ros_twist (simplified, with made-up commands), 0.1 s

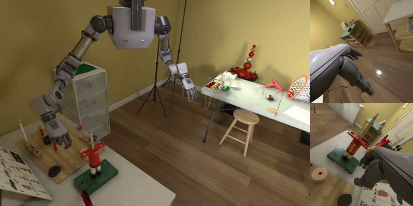R 513 -498 214, 1 1 -100, 86 50 2, 39, tips 15 20 124, 23 74 125, 5 74 125, -11 40 66, -27 38 59. L 306 344 240, 10 11 -99, -99 6 -9, 96, tips 15 12 123, 26 -105 124, 5 -106 125, -16 -106 122, -40 -102 103. Base. Camera 1309 -399 898, -77 37 -51, 39 92 7

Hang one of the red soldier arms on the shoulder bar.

right_twist: {linear: {x: -0.234, y: -0.135, z: -0.104}, angular: {x: -0.02, y: 0.00, z: 0.05}}
right_gripper: {position: 0.039}
right_thumb: {thumb_x: 0.000, thumb_y: 0.000, thumb_z: 0.000}
right_index: {index_x: 0.000, index_y: 0.000, index_z: 0.000}
right_middle: {middle_x: 0.000, middle_y: 0.000, middle_z: 0.000}
right_ring: {ring_x: 0.000, ring_y: 0.000, ring_z: 0.000}
right_little: {little_x: 0.000, little_y: 0.000, little_z: 0.000}
left_twist: {linear: {x: 0.000, y: 0.000, z: 0.000}, angular: {x: 0.00, y: 0.00, z: 0.00}}
left_gripper: {position: 0.096}
left_thumb: {thumb_x: 0.000, thumb_y: 0.000, thumb_z: 0.000}
left_index: {index_x: 0.000, index_y: 0.000, index_z: 0.000}
left_middle: {middle_x: 0.000, middle_y: 0.000, middle_z: 0.000}
left_ring: {ring_x: 0.000, ring_y: 0.000, ring_z: 0.000}
left_little: {little_x: 0.000, little_y: 0.000, little_z: 0.000}
cmd_vel: {linear: {x: 0.000, y: 0.000}, angular: {z: 0.00}}
